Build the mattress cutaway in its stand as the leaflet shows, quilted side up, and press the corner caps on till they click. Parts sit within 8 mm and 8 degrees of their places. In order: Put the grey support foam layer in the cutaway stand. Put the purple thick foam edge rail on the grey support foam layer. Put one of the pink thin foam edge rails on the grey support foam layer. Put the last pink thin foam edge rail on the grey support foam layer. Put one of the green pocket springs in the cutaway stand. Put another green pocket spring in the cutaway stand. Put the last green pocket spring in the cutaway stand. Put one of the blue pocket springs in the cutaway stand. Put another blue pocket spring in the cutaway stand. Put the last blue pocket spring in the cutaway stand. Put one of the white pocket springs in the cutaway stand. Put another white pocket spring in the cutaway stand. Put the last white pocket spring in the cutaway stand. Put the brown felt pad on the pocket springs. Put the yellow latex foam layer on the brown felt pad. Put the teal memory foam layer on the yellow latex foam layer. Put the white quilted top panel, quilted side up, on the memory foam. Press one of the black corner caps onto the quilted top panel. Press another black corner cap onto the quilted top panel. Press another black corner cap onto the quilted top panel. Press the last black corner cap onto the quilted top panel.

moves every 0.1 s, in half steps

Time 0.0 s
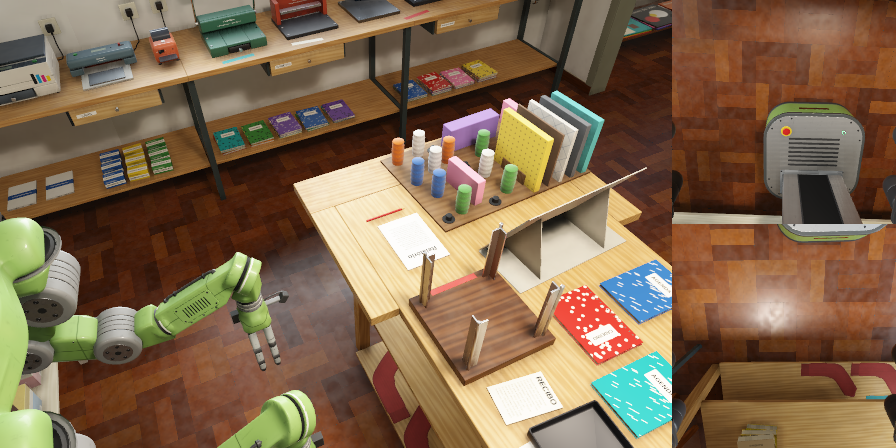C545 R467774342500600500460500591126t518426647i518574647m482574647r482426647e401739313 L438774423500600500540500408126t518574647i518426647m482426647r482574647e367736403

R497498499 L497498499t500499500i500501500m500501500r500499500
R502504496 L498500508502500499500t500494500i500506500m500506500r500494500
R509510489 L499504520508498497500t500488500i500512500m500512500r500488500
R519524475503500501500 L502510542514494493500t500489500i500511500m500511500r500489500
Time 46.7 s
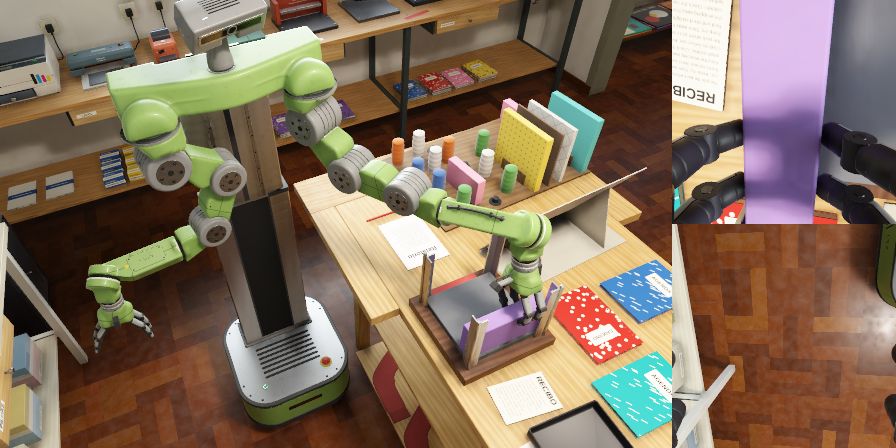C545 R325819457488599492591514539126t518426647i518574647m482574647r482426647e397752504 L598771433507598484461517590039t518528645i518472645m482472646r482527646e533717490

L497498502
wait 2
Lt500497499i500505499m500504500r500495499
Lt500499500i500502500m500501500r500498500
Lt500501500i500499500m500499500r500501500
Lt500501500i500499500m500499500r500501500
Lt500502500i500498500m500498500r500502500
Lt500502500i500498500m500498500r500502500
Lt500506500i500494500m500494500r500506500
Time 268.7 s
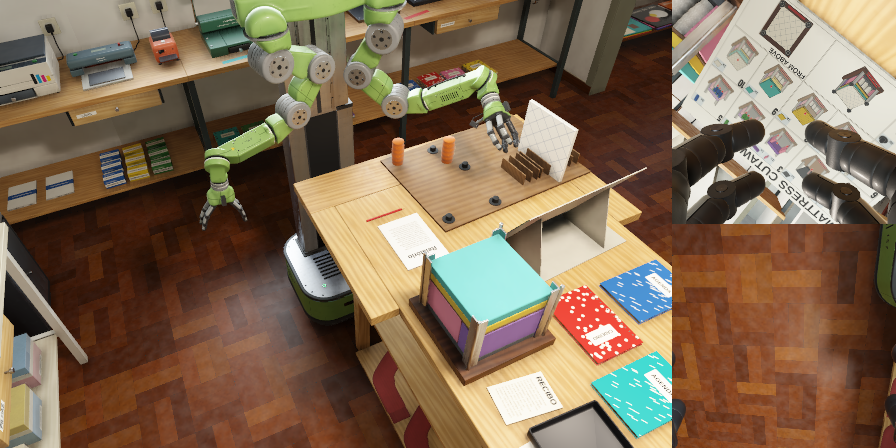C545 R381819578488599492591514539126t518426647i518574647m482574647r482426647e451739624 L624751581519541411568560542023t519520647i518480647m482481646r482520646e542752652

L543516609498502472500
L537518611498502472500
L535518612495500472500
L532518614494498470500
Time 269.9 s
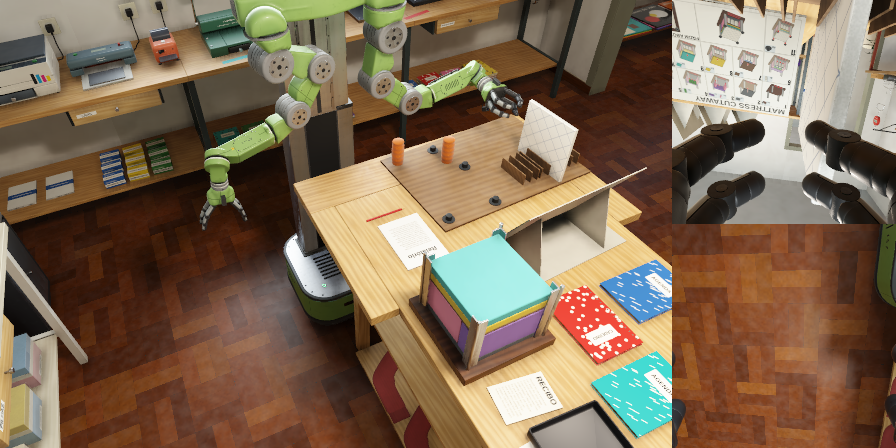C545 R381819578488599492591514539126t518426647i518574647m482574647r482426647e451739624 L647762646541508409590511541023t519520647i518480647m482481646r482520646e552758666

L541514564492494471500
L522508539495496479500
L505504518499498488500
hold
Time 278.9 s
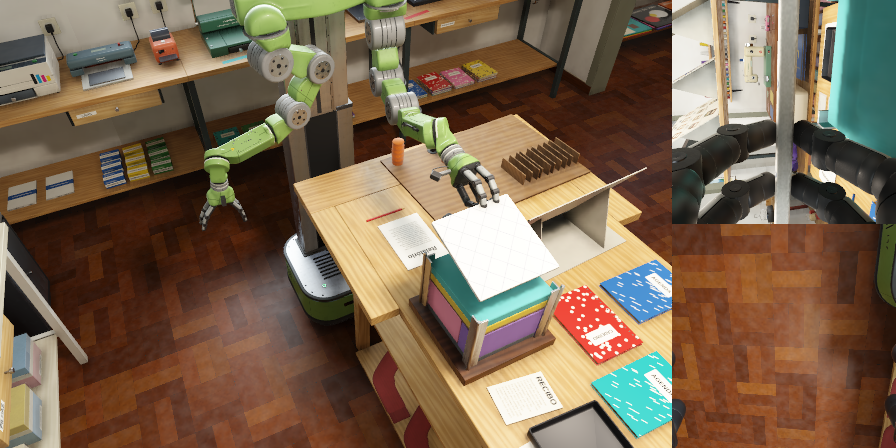C545 R381819578488599492591514539126t518426647i518574647m482574647r482426647e451739624 L581721479538522410491597521005t519511646i518490646m482489646r482511645e541731607

hold
hold
hold
L501510502
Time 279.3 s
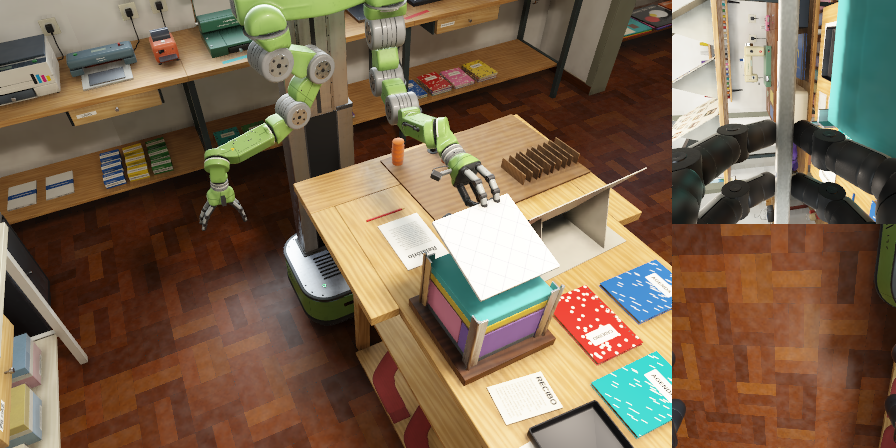C545 R381819578488599492591514539126t518426647i518574647m482574647r482426647e451739624 L582721479538522410491597520005t519511646i518490646m482489646r482511645e542731607

L500524500
L501540497
L501548497498500501500
L502552496
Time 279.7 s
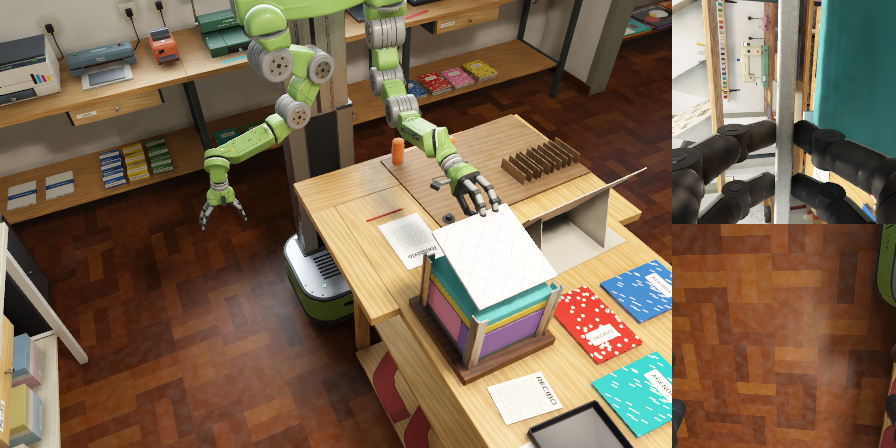C545 R381819578488599492591514539126t518426647i518574647m482574647r482426647e451739624 L582729478538522410491597520005t519511646i518490646m482489646r482511645e541733608

L504552495
L504544492
L504534492
L504514495
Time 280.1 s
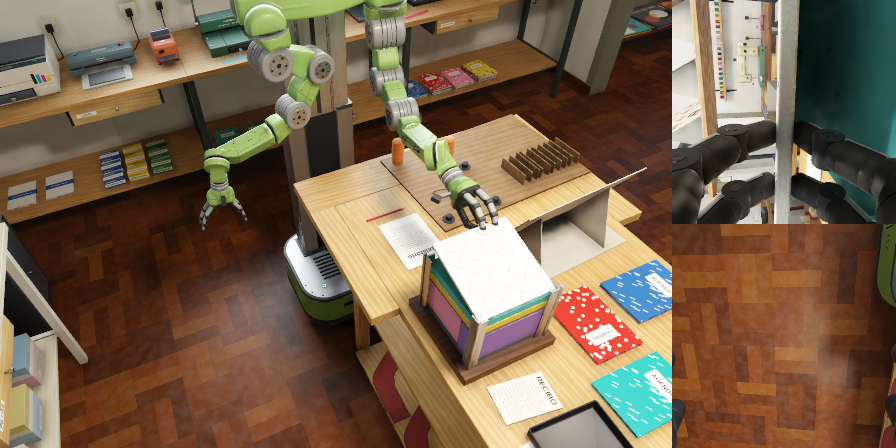C545 R381819578488599492591514539126t518426647i518574647m482574647r482426647e451739624 L583738476538522410491598520005t519511646i518490646m482489646r482511645e542736607

L502498499501500502500
L499500503508500504500
L499514506513500505500
L499526506517500508500
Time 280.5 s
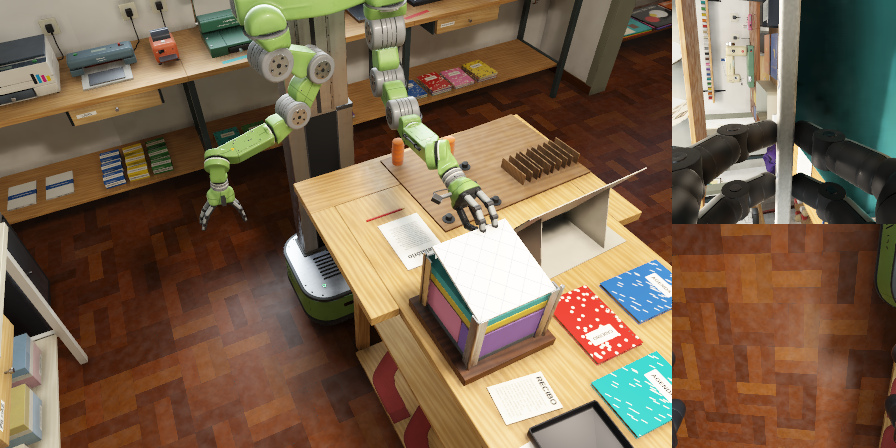C545 R381819578488599492591514539126t518426647i518574647m482574647r482426647e451739624 L583740476537529412488596526005t519511646i518490646m482490646r482511646e542735606

L499532506520500508500
L498530504518500509500t500491496i500510496m500509496
L499526503517500508500
L499522503515500507500
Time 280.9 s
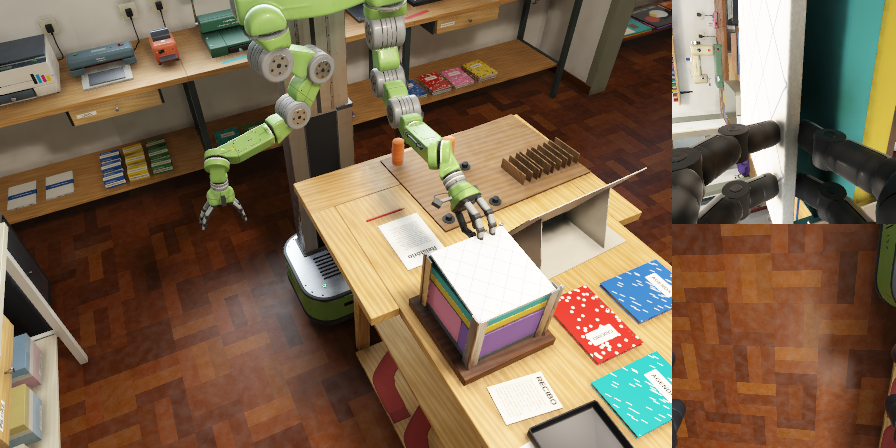C545 R381819578488599492591514539126t518426647i518574647m482574647r482426647e451739624 L582747477536541416483591538005t519512647i518491645m482490645r482512646e543732604

L499514503511500505500i500508498m500508498
L499508503507500503500
hold
L501502502
hold
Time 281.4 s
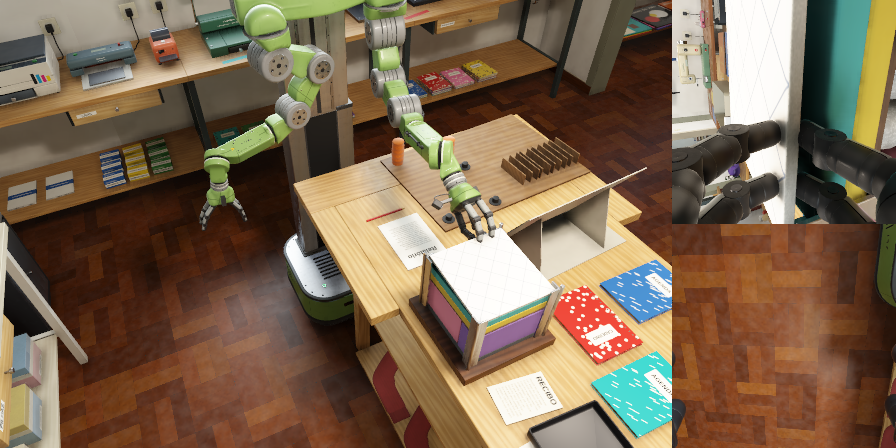C545 R381819578488599492591514539126t518426647i518574647m482574647r482426647e451739624 L582748477535545418482589541005t519512647i518491645m482490645r482512647e543731603

Lt500492496i500506498m500505498r500491495
L499500506501502502500t500497499i500502500m500502500r500497499
L497500509t500501500i500499500m500499500r500501500
L496500515t500501500i500499500m500499500r500501500
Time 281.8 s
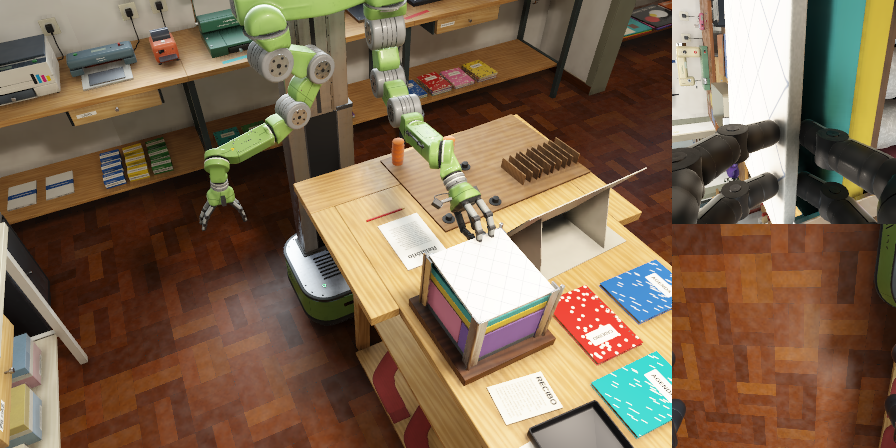C545 R381819578488599492591514539126t518426647i518574647m482574647r482426647e451739624 L582748478534545418482589541009t519514647i518489646m482489645r482514647e543731604

L494500516t500501500i500498500m500498500r500501500
L494496519t500502500i500498500m500498500r500502500
L494494519t500504500i500496500m500496500r500505500
L496494512t500504499i500495500m500495500
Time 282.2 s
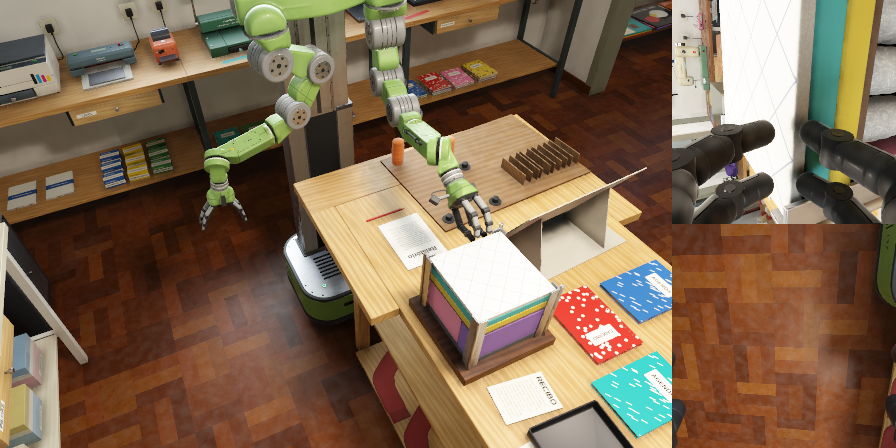C545 R381819578488599492591514539126t518426647i518574647m482574647r482426647e451739624 L581748481534546418481589542016t519518647i518486646m482485645r482517647e542732607

Lm500496501
Li500497501r500501500
hold
L498496504m500499500
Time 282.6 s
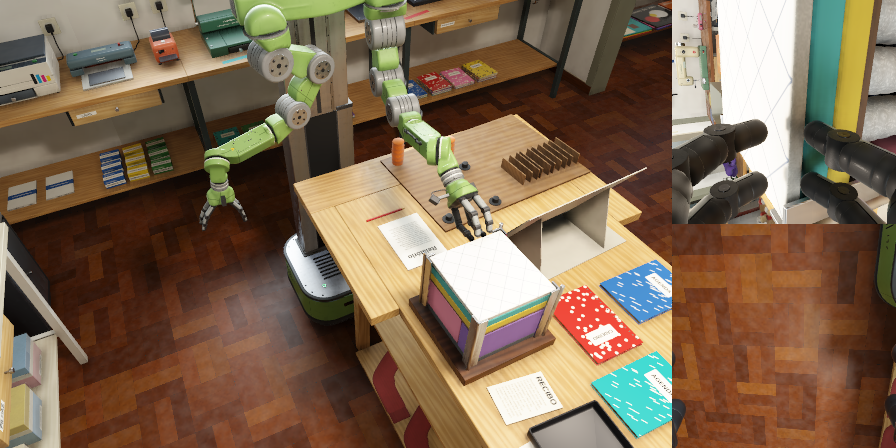C545 R381819578488599492591514539126t518426647i518574647m482574647r482426647e451739624 L581748481534546418481589542021t519519646i518482647m482482646r482519647e542732607

L495492513m500499500
L491486526
L489480544504502499500
L490476560508504502500
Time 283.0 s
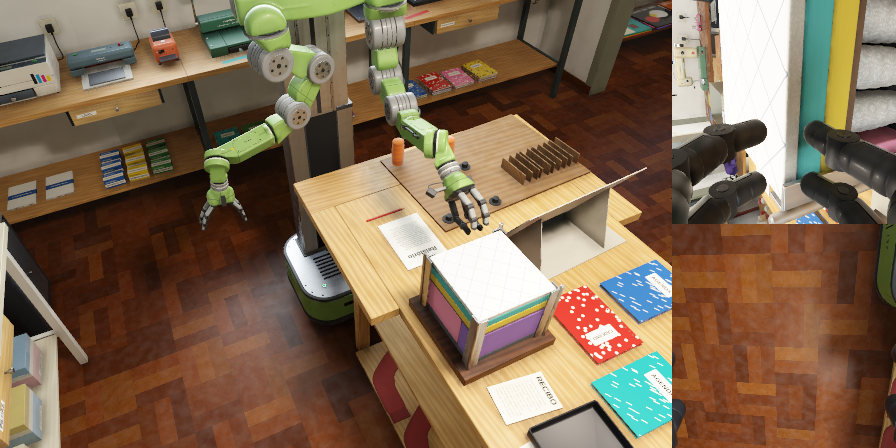C545 R381819578488599492591514539126t518426647i518574647m482574647r482426647e451739624 L579745487533547418482588543021t519519646i518482647m482481646r482519647e541733611

L505484579513504501500
L525494590517504500500
L542504597520506501500
L551510599518506502500
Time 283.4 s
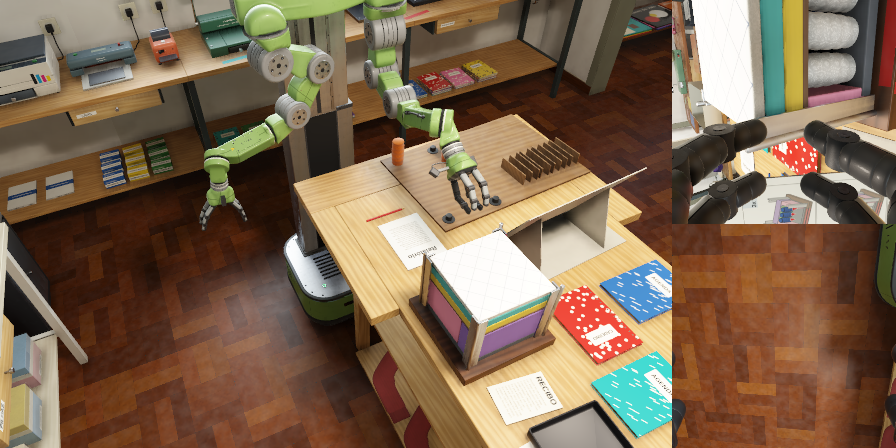C545 R381819578488599492591514539126t518426647i518574647m482574647r482426647e451739624 L584745506530556423483583554021t519519646i518482647m482481646r482519647e541734622

L553514599518506502500e511512548
L553516599518506502500e509516542
L554516596518504502500
L555516598518504502500
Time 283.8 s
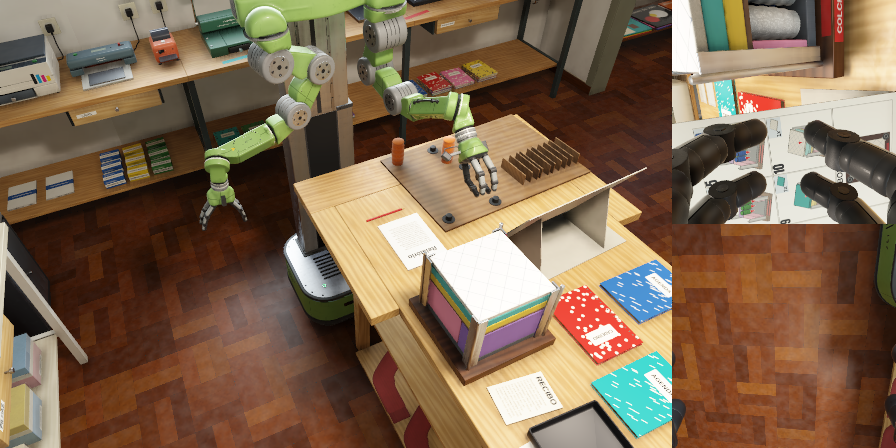C545 R381819578488599492591514539126t518426647i518574647m482574647r482426647e451740624 L594749525526565429484576564021t519519646i518482647m482481646r482519647e543736632

L555516598519504499500
L555518598519504499500
L554518596517504500500
L553520599517504500500
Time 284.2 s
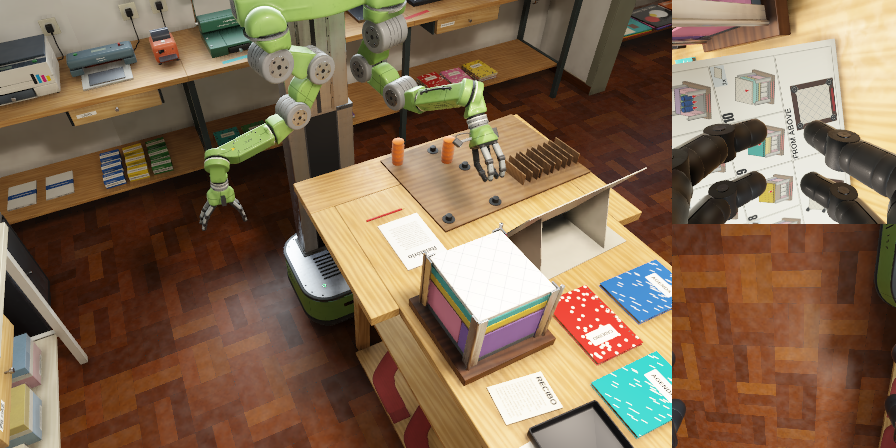C545 R381819578488599492591514539126t518426647i518574647m482574647r482426647e451739624 L605752545524573436487568572021t519519646i518482647m482481646r482519647e544736639

L553520599517504500500
L552518600517504500500
L551520599516504501500
L549520600514504500500
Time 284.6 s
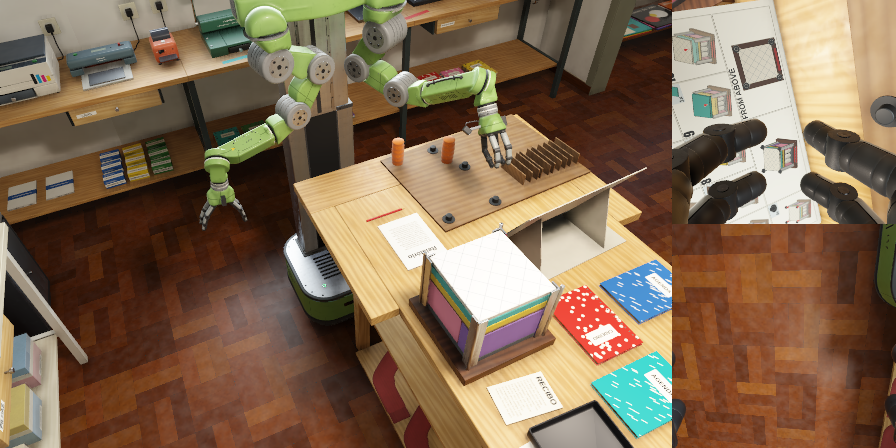C545 R381819578488599492591514539126t518426647i518574647m482574647r482426647e451739624 L614756563522579443489560579021t519519646i518482647m482481646r482519647e545735644

L547520601516504499500
L546520602516502499500
L544520603515502497500
L542520600515502497500
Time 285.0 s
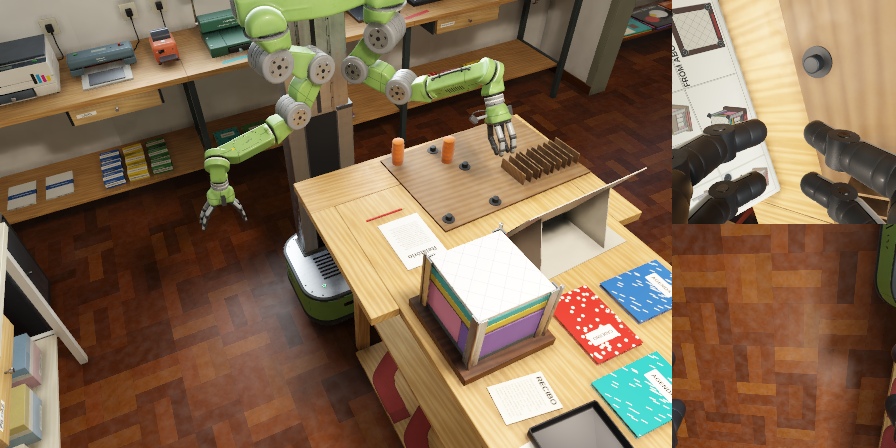C545 R381819578488599492591514539126t518426647i518574647m482574647r482426647e451739624 L624761586522584451492552585021t519519646i518482647m482481646r482519647e546735648

L537520596513502498500
L532518585512502499500
L522512565509502499500
L514506539506500498500
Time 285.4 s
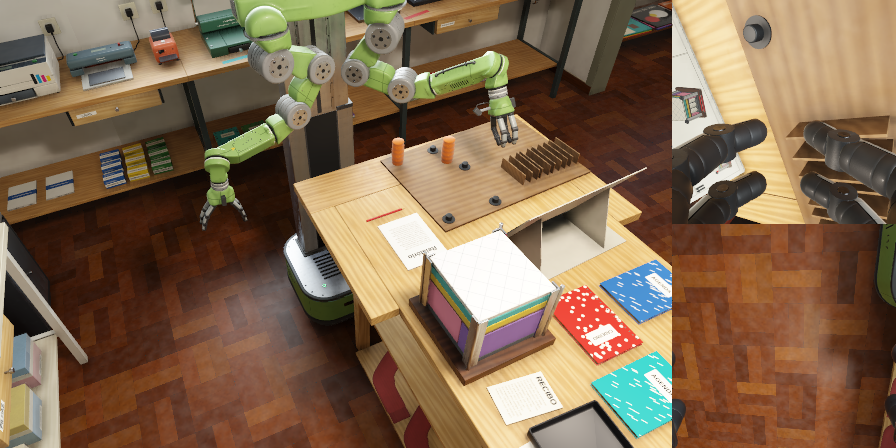C545 R381819578488599492591514539126t518426647i518574647m482574647r482426647e451739624 L630764602521587456493546589021t519519646i518482647m482481646r482519647e547735650

L506502520
hold
hold
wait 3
L497500499
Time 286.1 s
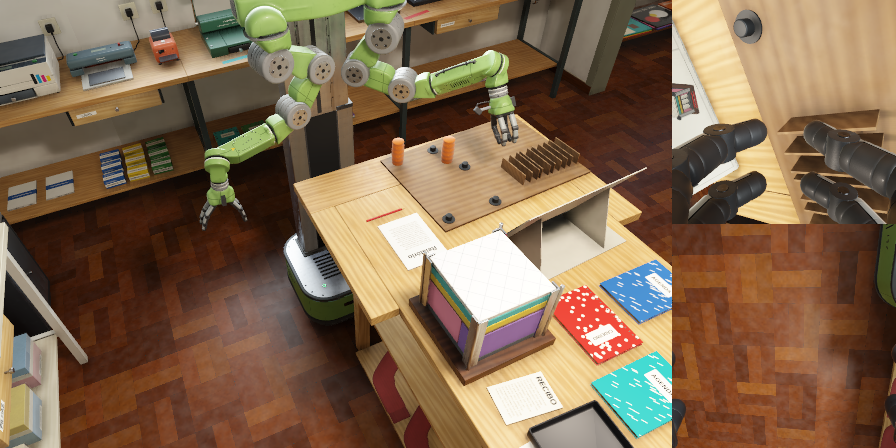C545 R381819578488599492591514539126t518426647i518574647m482574647r482426647e451739624 L631765603522588457493545589021t519519646i518482647m482481646r482519647e547735651

hold
L497498499
hold
hold
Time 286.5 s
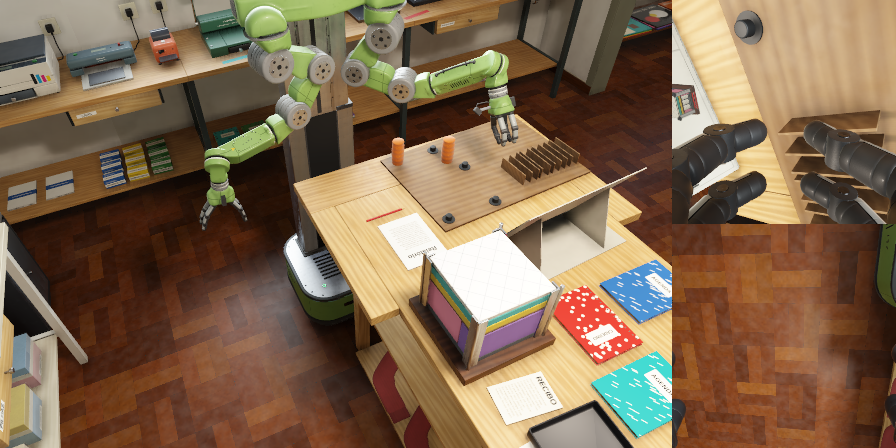C545 R381819578488599492591514539126t518426647i518574647m482574647r482426647e451739624 L630765603522588457493545589021t519519646i518482647m482481646r482519647e547735651

hold
B501495500
B504485500
B507473500
B510463500
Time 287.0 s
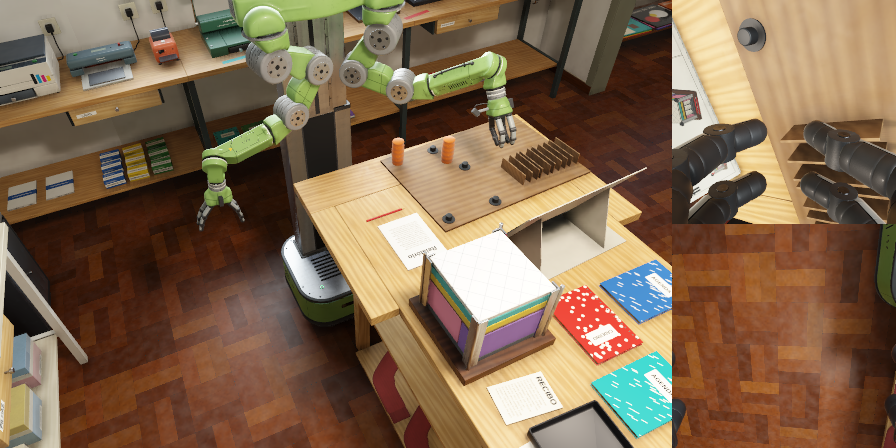C545 R378818576488599492591515539126t518426647i518574647m482574647r482426647e447740620 L627765601521588457493545589021t519519646i518482647m482481646r482519647e543735647

B512453500
B514446501
B516440501
B517436500
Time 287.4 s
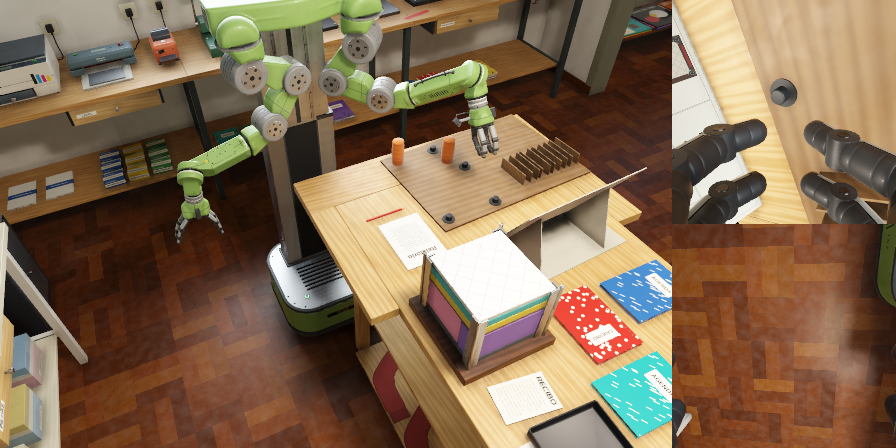C545 R359819561488599492591514539126t518426647i518574647m482574647r482426647e429740607 L608764586522588457493545589021t519519646i518482647m482481646r482519647e525735634

B517434500
B517434500
B517436501
B515440500
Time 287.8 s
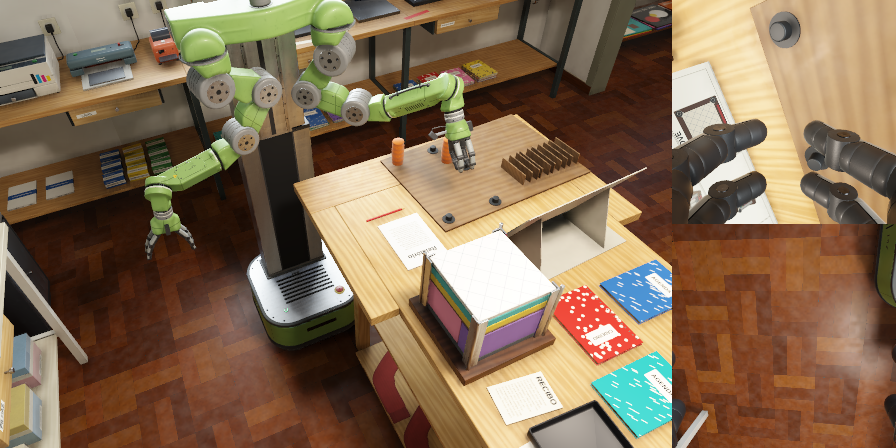C545 R337819544488599492591514539126t518426647i518574647m482574647r482426647e407739590 L587764569522588457493545589021t519519646i518482647m482481646r482519647e503735617

B514446500
B512454500
B510463501
B507473500
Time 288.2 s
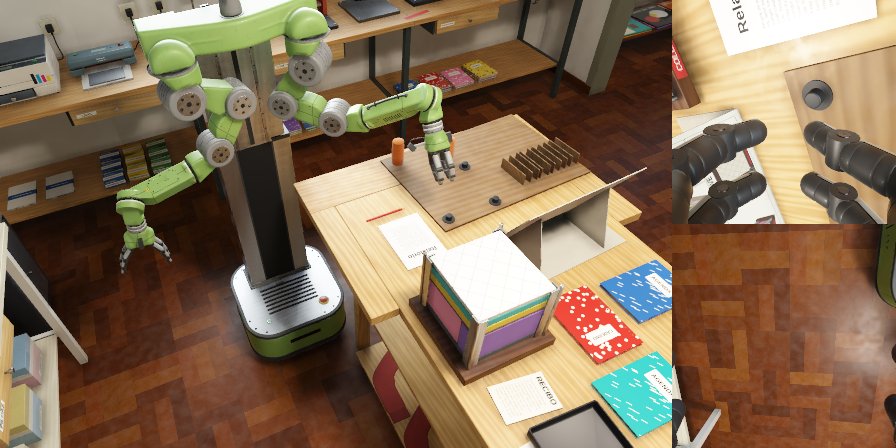C545 R321820531489599492591513539126t518426647i518574647m482574647r482426647e391739577 L570764556522588458493545589021t519519646i518482647m482481646r482519647e487735604

B504484500
B503492500
B509492500
B521483500
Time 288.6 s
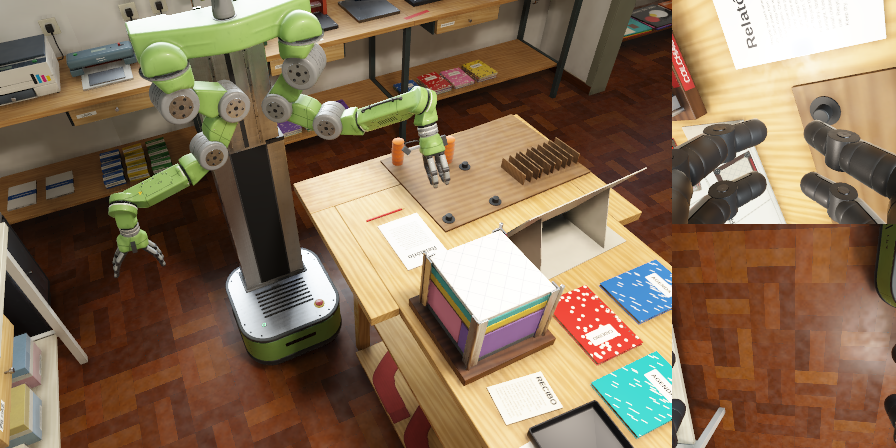C545 R318819528488599492591514539126t518426647i518574647m482574647r482426647e388739573 L567764554522588457493545589021t519519646i518482647m482481646r482519647e483735600

B533472500
B541465500
B545461499
B544462500
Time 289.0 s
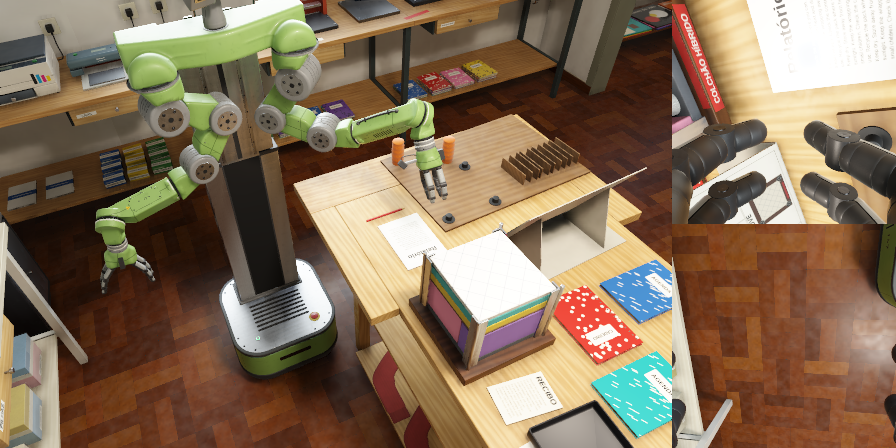C545 R311819508488599492591514539126t518426647i518574647m482574647r482426647e381740553 L561764533522588457493545589021t519519646i518482647m482481646r482519647e477735581

B538467500
B528476500
B515487500
hold
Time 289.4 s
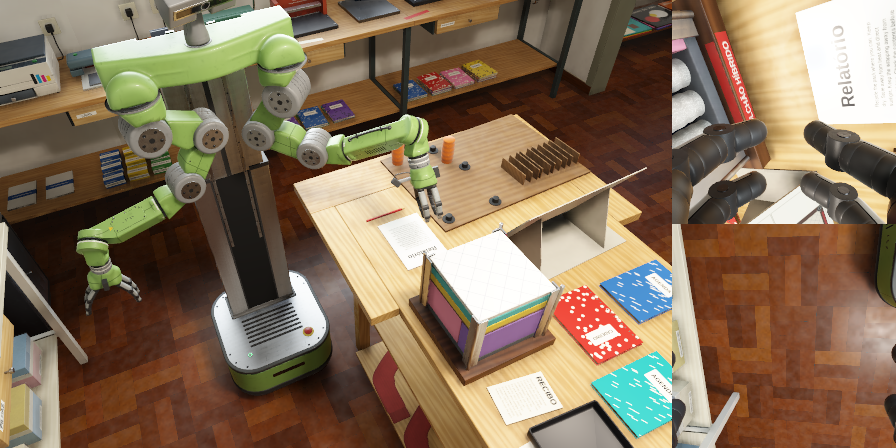C545 R306820491489599493591513539126t518426647i518574647m482574647r482426647e377739538 L555764517522588458493544589021t519519646i518482647m482481646r482519647e472735565

hold
hold
hold
hold
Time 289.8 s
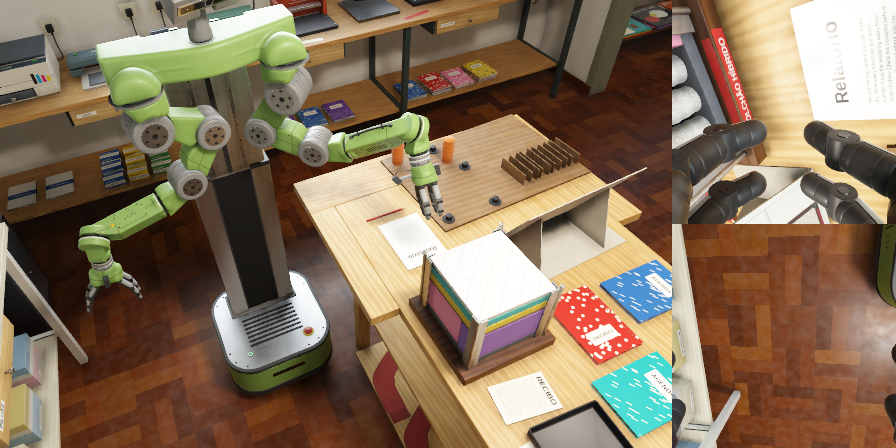C545 R307819493488599492591514539126t518426647i518574647m482574647r482426647e377739538 L556764519522588457493545589021t519519646i518482647m482481646r482519647e473735566

hold
hold
hold
hold
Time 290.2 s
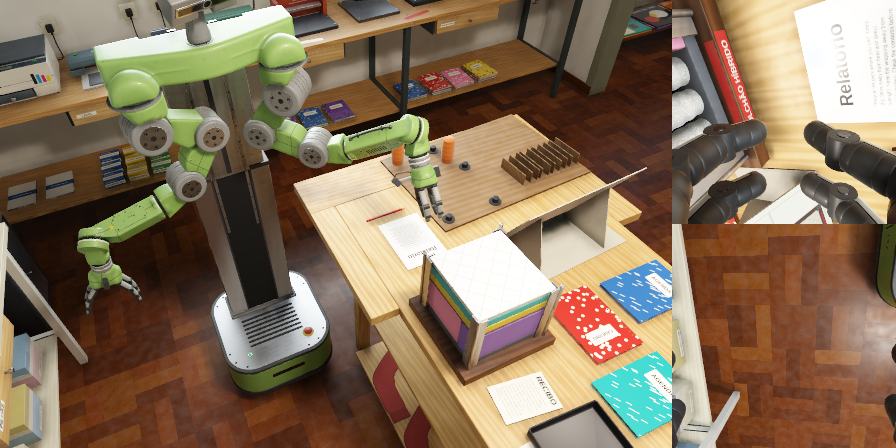C545 R307819492488599492591514539126t518426647i518574647m482574647r482426647e377739538 L556765518522588458493545589021t519519646i518482647m482481646r482519647e473735565

L506504513503500498500t500503500i500496499m500497500r500503499
Re500498500 L514510520508502497500t500508500i500491499m500491500r500509499e512512499
Re500496500 L529520536514504495500t500513500i500486500m500486500r500514500e525524497
Re500496500 L543530553520506491500t500513500i500486500m500486500r500514500e532530497
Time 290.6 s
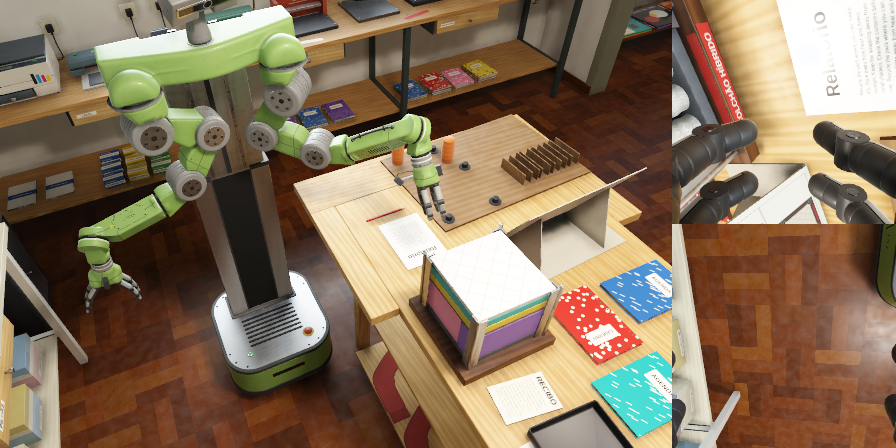C545 R307819493488599492591514539126t518426647i518574647m482574647r482426647e377739538 L559767522523589462495540591037t519527646i518474646m482474646r482527646e475737565

L555536566526508489500t500509500e533524499
Re500502500 L558542574529508490500i500495500e533520499
L560542577531508489500
L559540576531508489500
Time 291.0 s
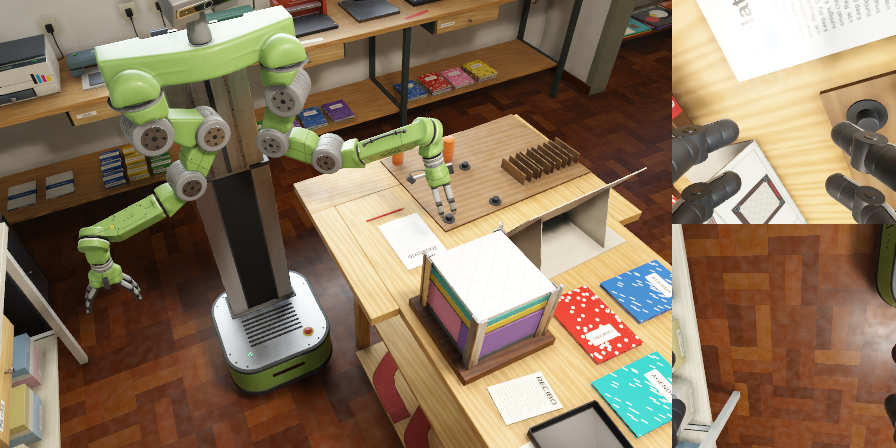C545 R307819493488599492591514539126t518426647i518574647m482574647r482426647e377739538 L571775537527594478503522597055t519536646i518465646m482465646r482536646e482742565

L555540569531508489500
L545540559528506488500
L530532540520504491500
L515522521514504493500
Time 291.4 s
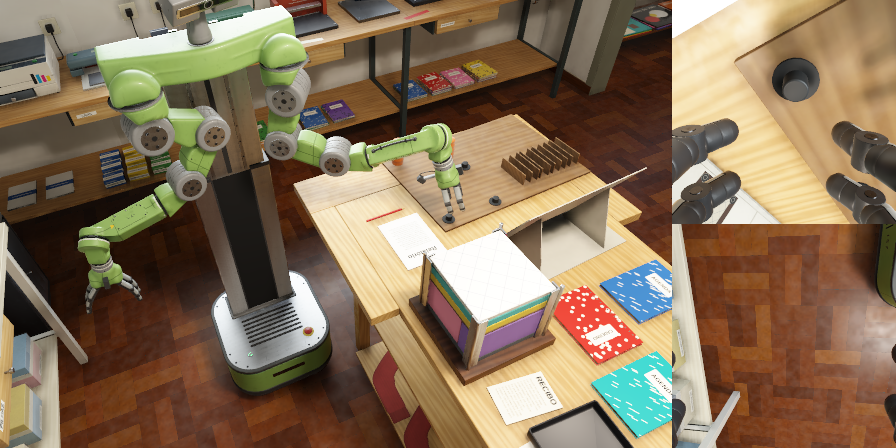C545 R307819493488599492591514539126t518426647i518574647m482574647r482426647e377739538 L581783549533594493509504600055t519536646i518464646m482464646r482536646e487745565

L503510508
L498502501503500498500
hold
hold
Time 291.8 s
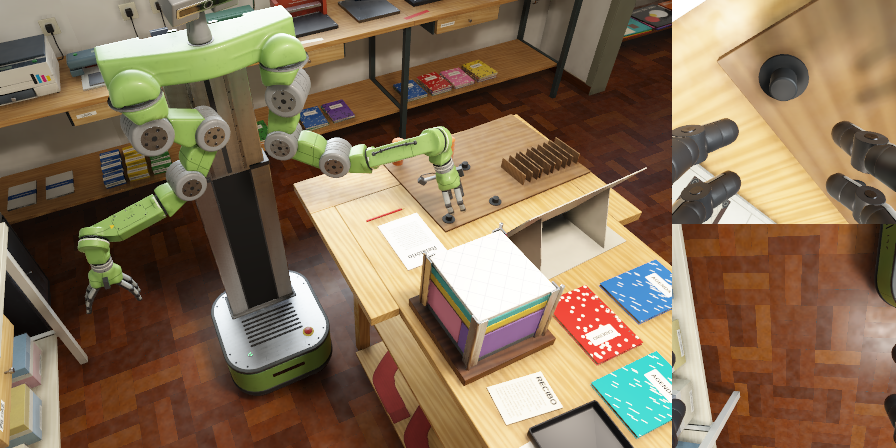C545 R307819493488599492591514539126t518426647i518574647m482574647r482426647e377739538 L582785550534594496510500600055t519536646i518464646m482464646r482536646e487746565

L497508499t500497500i500502500m500502500r500497500
L497518499t500492500i500508500m500508500r500492500
L496534501t500488500i500512500m500512500r500488500
L494544499t500488500i500512500m500512500r500488500
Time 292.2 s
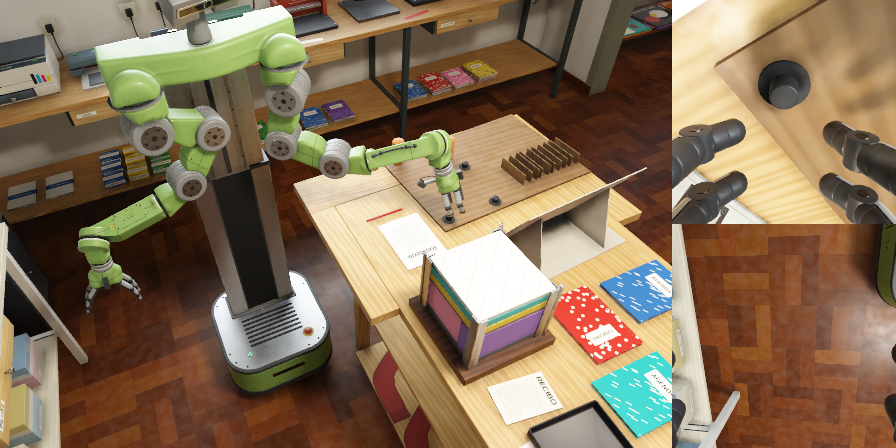C545 R307819493488599492591514539126t518426647i518574647m482574647r482426647e377739538 L582788550534594496510500600041t519528647i518471646m482471646r482529646e486747565

L494546499t500488500i500512500m500512500r500488500
L497536499502500499500t500489500i500511500m500512500r500488500
L498524501t500498499i500503499m500504499r500496499
L498516501t500493498i500510497m500510497r500490497
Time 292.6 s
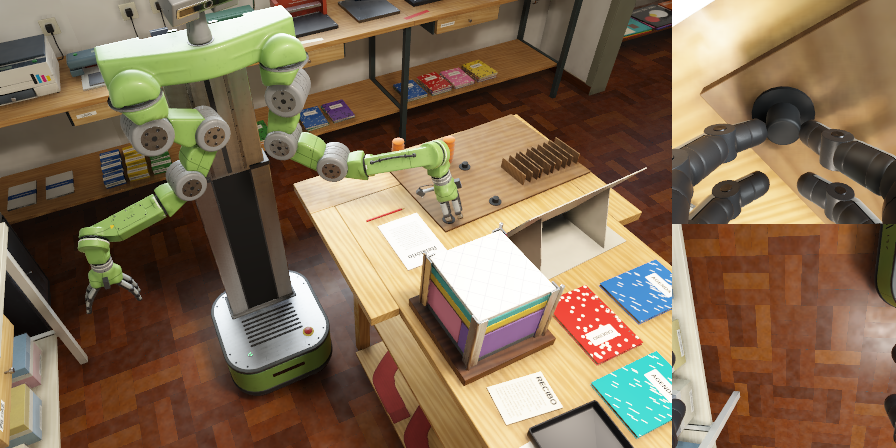C545 R307819493488599492591514539126t518426647i518574647m482574647r482426647e377739538 L581796550534594497510500600018t519516647i518482646m482484646r482516646e485750565

L497510499t500489496i500517494m500515494r500485494
Lt500486495i500520493m500517493r500483493
L498504501m500511495
Lt500486494m500508496
hold
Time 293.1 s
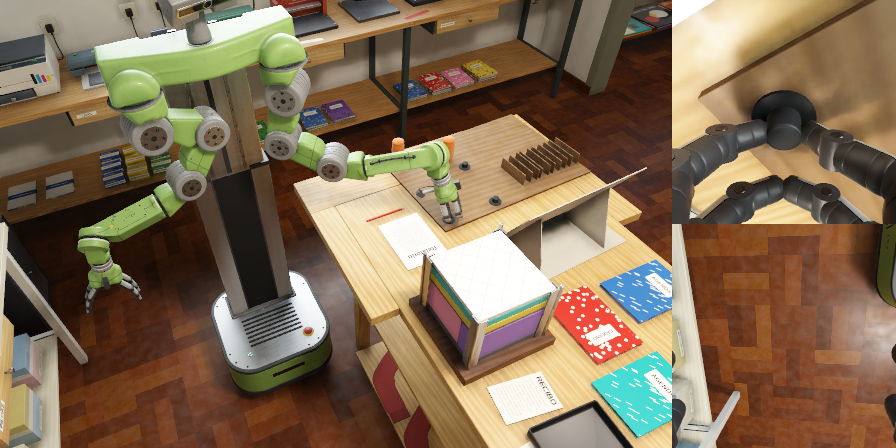C545 R307819493488599492591514539126t518426647i518574647m482574647r482426647e377739538 L581797550534594497510500600016t518515646i518484646m482494642r482506642e485750565

hold
L498492501
L501474497498502501500
L507446485498504501500
L511424470500506500500
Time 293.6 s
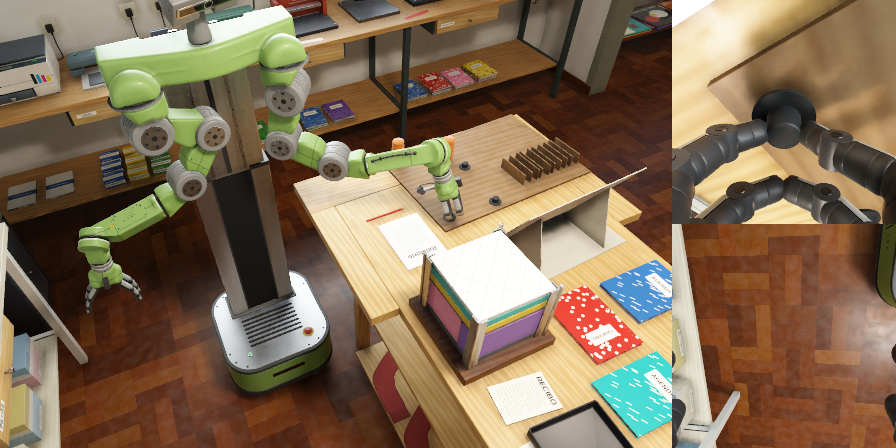C545 R307819493488599492591514539126t518426647i518574647m482574647r482426647e377739538 L582792549534594496511500599016t518515646i518483646m482494642r482506642e486748565

L518414452500510500500
L520414438501510502500
L525414427501510502500
L526418424500510500500
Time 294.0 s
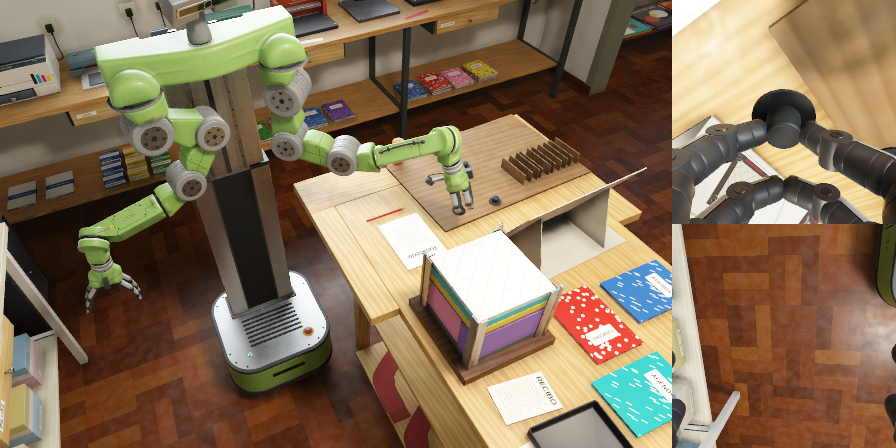C545 R307819493488599492591514539126t518426647i518574647m482574647r482426647e377739538 L586775537533594495517500598016t518515646i518483646m482494642r482506642e495739560

L525420423500510500500t500487495i500520492
L523422421500510500500
L522422422498510501500
L521422420497510499500
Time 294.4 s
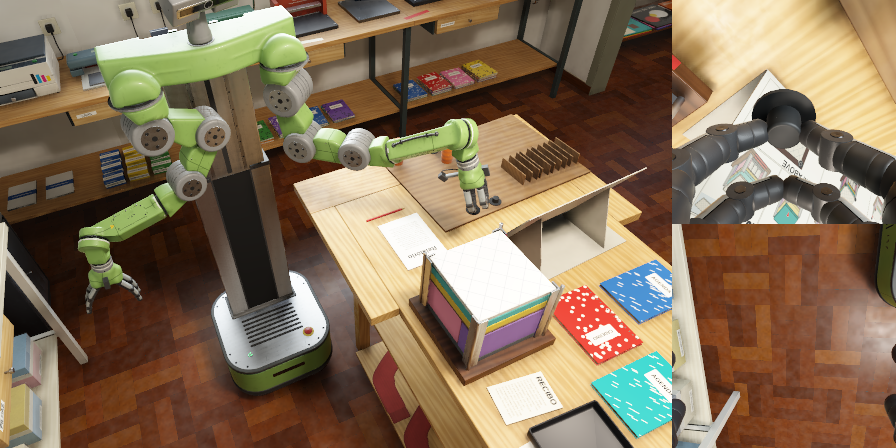C545 R307819493488599492591514539126t518426647i518574647m482574647r482426647e377739538 L592759520532594493524499597016t518515646i518484646m482494642r482506642e505727551

L520422419499510498500
L518422420499510498500
L517424418499510498500
L517428415497510499500
